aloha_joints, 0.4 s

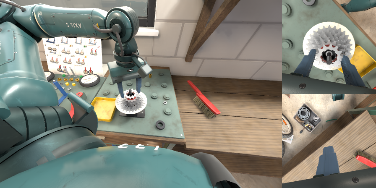R joints 134 62 -109 117 -63 100 -127, 361 -268 194, 0 0 -100, 0 100 0, 0. L joints 134 62 -110 135 -63 90 -54, 293 221 141, 0 0 -100, -83 55 0, 55. Torso joints 290. Base. Head 33 45. Camera 97 45 390, 59 39 -71, 55 -84 0
[2.335, 1.088, -1.928, 2.363, -1.100, 1.573, -0.943, 0.50, 2.341, 1.082, -1.900, 2.034, -1.098, 1.737, -2.211, 0.00, 0.290, 0.000, 0.000, 0.000, 0.580, 0.786]

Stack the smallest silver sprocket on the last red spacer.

[2.320, 1.092, -1.935, 2.374, -1.120, 1.560, -0.938, 0.40, 2.340, 1.082, -1.900, 2.034, -1.098, 1.737, -2.211, 0.00, 0.290, 0.000, 0.000, 0.000, 0.577, 0.786]
